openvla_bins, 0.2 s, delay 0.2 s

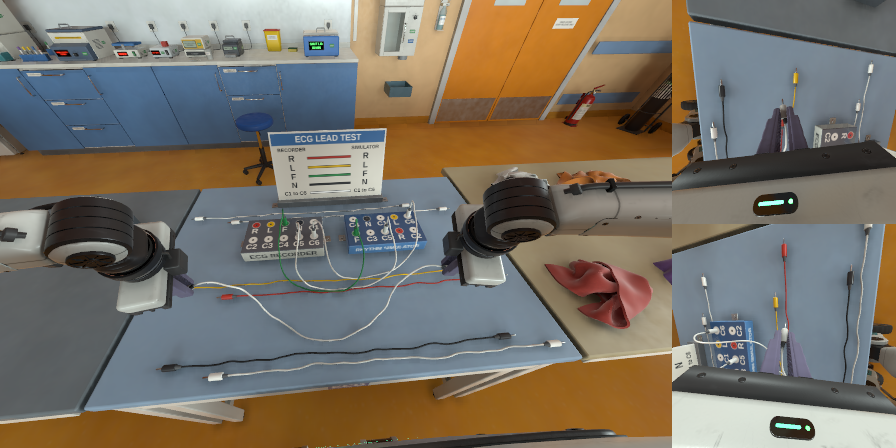R 249 95 494, 14 43 89, -10 90 -42, 11. L -311 131 463, -20 47 86, -26 -87 42, 11. Base. Head -4 46. Camera 537, 0 -70 -72

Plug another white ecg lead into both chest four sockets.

107 114 128 139 115 152 1 147 113 130 143 140 107 1 128 128 128 128 128
